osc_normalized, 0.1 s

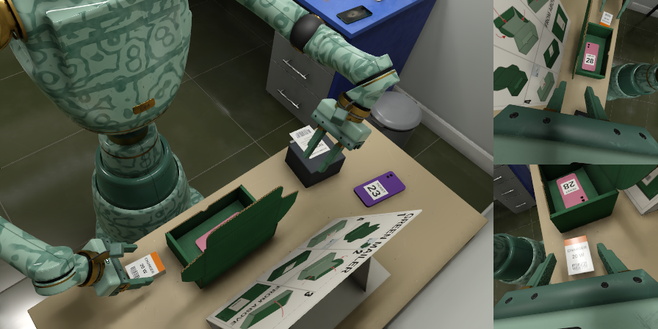R 429 -202 857, 8 68 -72, 99 -13 -1, 78. L 537 192 1058, 0 -50 -87, -100 -1 0, 36. Base. Camera 820 -301 1761, -41 42 -81, 63 77 8

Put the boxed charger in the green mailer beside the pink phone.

[0.002, 0.007, -0.046, 0.000, 0.000, 0.000, -0.42, 0.000, 0.000, 0.000, 0.000, 0.000, 0.000, 0.35, 0.000, 0.000, 0.000]
